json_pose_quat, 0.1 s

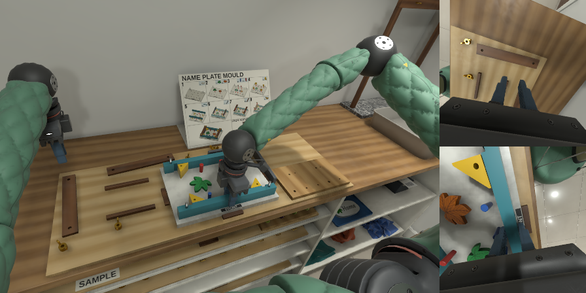R 480 310 53, 0 0 -100, -100 -2 0, 25. L 655 755 180, 0 0 -100, 99 12 0, 25. Camera 26 570 647, 73 -33 -60, -35 -93 9
{"right": {"position": [0.480, 0.310, 0.053], "rotation": [0.000, 0.715, -0.699, 0.001], "gripper": 0.025}, "left": {"position": [0.655, 0.755, 0.180], "rotation": [0.000, -0.665, -0.747, 0.001], "gripper": 0.025}}

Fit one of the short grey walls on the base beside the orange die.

{"right": {"position": [0.480, 0.310, 0.058], "gripper": 0.036}, "left": {"position": [0.654, 0.755, 0.180]}}
